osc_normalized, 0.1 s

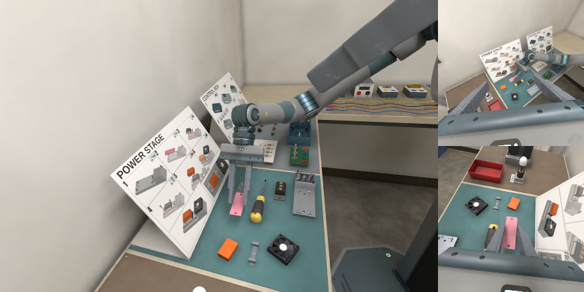R 668 -4 68, 18 58 -79, 96 -29 1, 33. L 533 229 503, 43 -61 -67, -75 -66 11, 128. Camera 679 486 556, 5 -86 -51, -99 1 -10

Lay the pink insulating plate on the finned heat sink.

[-0.135, -0.016, 0.009, 0.003, 0.002, -0.003, 0.58, -0.003, -0.001, 0.001, 0.000, 0.000, 0.000, -1.00]
